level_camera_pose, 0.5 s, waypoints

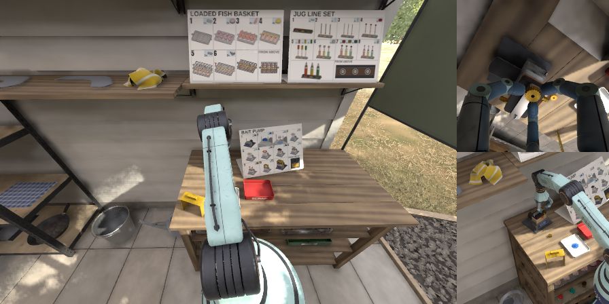R -58 593 787, 0 100 0, 23 0 -97, 29, tips 0 -22 133, 20 11 133, -19 11 133. Base. Head -90 38. Camera 718, 0 61 79, 100 0 0
R485648447500600500523500403029t500500500i500500500m500500500 B500500500 E500500

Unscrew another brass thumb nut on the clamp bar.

R485649447500600500523500403018t500506500i495498500m504497500
